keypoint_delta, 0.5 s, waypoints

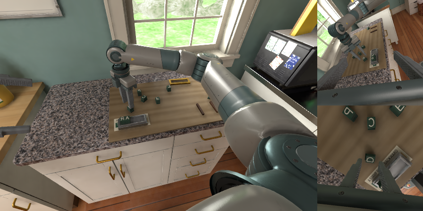R -150 482 508, 0 100 0, 69 0 -73, 46. L -341 251 259, 76 46 45, 32 34 -88, 128. Base. Camera 550, 0 70 71, 100 0 0

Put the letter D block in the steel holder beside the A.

R502533503499500500499501500 L500500500 B500500500
